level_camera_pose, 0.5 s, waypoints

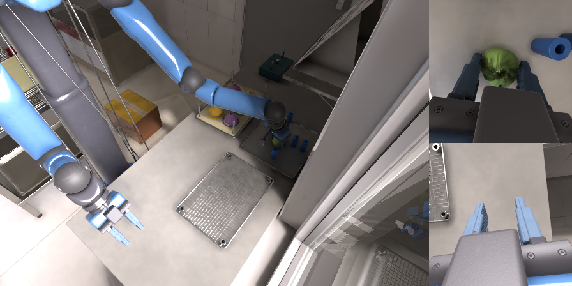R -233 702 226, 47 82 -32, -57 1 -82, 42. L 261 824 648, 28 94 20, 58 1 -82, 52. Base. Camera 848, -1 79 61, 100 1 0
R442676307547582468443501418042 L565706412528594520558501418052 B500500500

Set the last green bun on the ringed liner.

L563697414528594520558501418050
